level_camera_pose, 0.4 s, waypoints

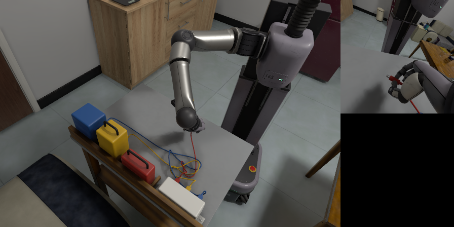R 133 730 594, -26 93 27, 92 15 37, 1, tips 15 28 90, 16 46 91, 6 38 53, -8 36 47. Base. Camera 788, 5 73 68, 100 -7 0
R533683399474593527592515537001t500500500i500500500m500500500r500500500 B500500500

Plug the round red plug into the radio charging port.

R520681394457590497556529577000t502519489i504483488
